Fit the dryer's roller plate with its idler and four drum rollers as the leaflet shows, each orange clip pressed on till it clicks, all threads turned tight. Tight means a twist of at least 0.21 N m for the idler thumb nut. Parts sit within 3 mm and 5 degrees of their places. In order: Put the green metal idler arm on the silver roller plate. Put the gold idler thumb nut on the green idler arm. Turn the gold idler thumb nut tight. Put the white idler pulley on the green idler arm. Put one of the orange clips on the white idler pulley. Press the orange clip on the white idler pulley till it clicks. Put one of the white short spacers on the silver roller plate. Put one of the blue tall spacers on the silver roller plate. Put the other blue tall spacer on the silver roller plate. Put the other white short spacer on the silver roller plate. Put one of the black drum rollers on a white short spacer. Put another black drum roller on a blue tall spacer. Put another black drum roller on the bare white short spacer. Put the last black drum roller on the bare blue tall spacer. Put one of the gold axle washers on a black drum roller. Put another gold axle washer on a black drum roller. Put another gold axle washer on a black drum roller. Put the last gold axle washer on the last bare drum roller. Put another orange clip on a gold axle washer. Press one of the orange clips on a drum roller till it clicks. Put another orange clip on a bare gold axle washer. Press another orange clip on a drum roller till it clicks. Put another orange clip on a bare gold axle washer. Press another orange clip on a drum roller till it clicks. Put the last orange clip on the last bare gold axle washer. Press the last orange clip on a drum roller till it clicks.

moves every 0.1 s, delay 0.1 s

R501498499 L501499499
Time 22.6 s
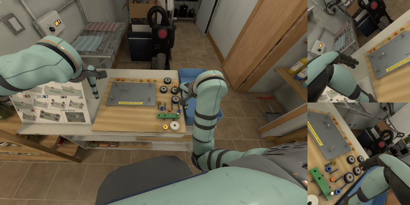C554 R532608330500600500476500597080t513490603i518589604m503590605e549624270 L447583326500600500524500403080t513510603i518411604m503410605e384552275 E486552

B501501494
R500499499 B505503480
B510506463
L499499501 B513508450
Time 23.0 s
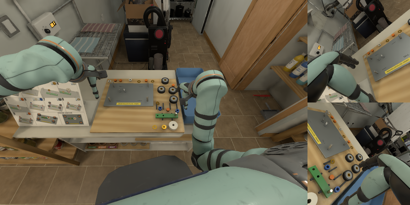C554 R532607331500600500476500597080t513490603i518589604m503590605e548624272 L447583327500600500524500403080t513510603i518411604m503410605e384552274 E486552

B515509442
B515509441
B514508447
B510506460
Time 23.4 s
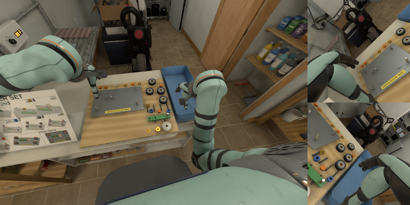C554 R533608330500600500476500597080t513490603i518589604m503590605e550624270 L447583326500600499524499403080t513510603i518411604m503410605e385552271 E486552

R503498497 B505503478
hold
hold
hold
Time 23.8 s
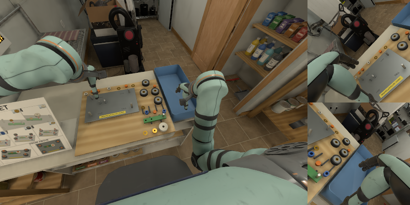C554 R533608330500600500476500597080t513490603i518589604m503590605e549624270 L447583325500600500524500403080t513510603i518411604m503410605e384551274 E486552

hold
hold
hold
hold
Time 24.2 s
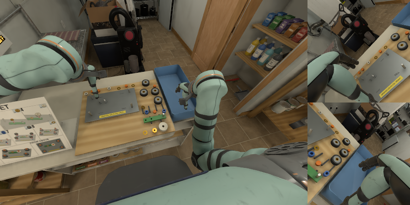C554 R532608330500600500476500597080t513490603i518589604m503590605e549624270 L447583326500600500524500403080t513510603i518411604m503410605e385552275 E486552

hold
hold
R498497500501498500500
R492493505503495500500e508498510
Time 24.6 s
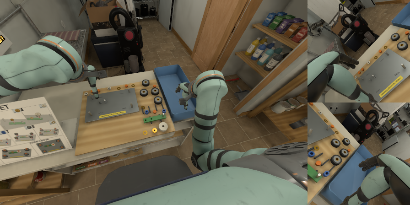C554 R532607330500600500476500597080t513490603i518589604m503590605e549624270 L447583326500600500524500403080t513510603i518411604m503410605e384551275 E486552

R484487509505490500500e515494519
R476482511506485500500e522490528
R470480511507481499500e529484536
R467480510507477497500e535477542
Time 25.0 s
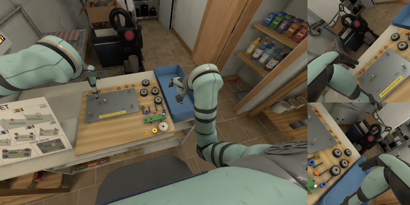C554 R524602335501600508459493591080t513490603i518589604m503590605e555622278 L447583326500600500524500403080t513510603i518411604m503410605e385552275 E486552

R468481508505476496500e540468546
R473485506502477495500e543457547
R483490506499479493500e545448544
R494492508497483493500e546439538
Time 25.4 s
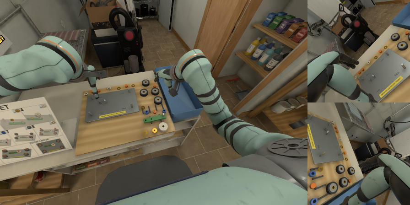C554 R511596339506599514430494571080t513490603i518589604m503590605e572608298 L447583326500600500524500403080t513510603i518411604m503410605e384552275 E486552

R506492512495490494500e545432529
R518490516493496495500e544428518
R528485520493502497500e541427507
R534479524494508501500e537430497
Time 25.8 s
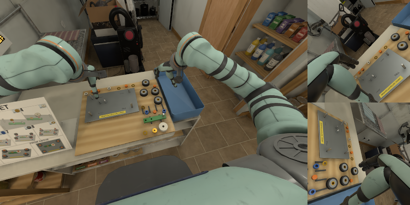C554 R515593345515599507422507562080t513490603i518589604m503590605e592578311 L447583326500600500524500403080t513510603i518411604m503410605e384551274 E486552

R538474525495512504500e535436487
R539470524497513506500e529444481
R537468522499514508500e523455479
R532471518501513508500e518468479
